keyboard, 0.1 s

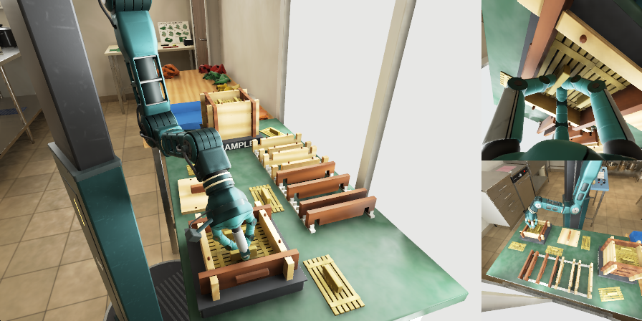R -7 485 449, 24 97 -3, -29 9 95, 6, tips 0 -19 150, 6 4 147, -7 4 147. Base. Camera 562, -1 50 86, 100 2 0

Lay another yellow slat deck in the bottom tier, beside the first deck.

> z11 thumb 0 -18 9 index 11 6 4 middle -10 6 5
